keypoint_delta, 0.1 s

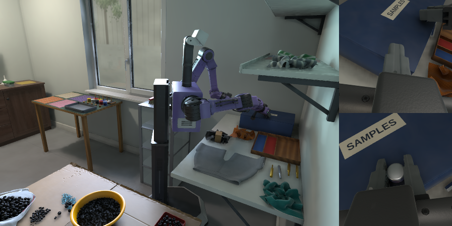R 749 512 1466, 69 54 48, 57 0 -82, 25. L 564 462 1588, 93 34 -16, -17 0 -99, 0. Base. Camera 651, 1 33 94, 100 -2 0

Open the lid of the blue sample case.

R498500497514501478486500519 L500499499499501496500501505
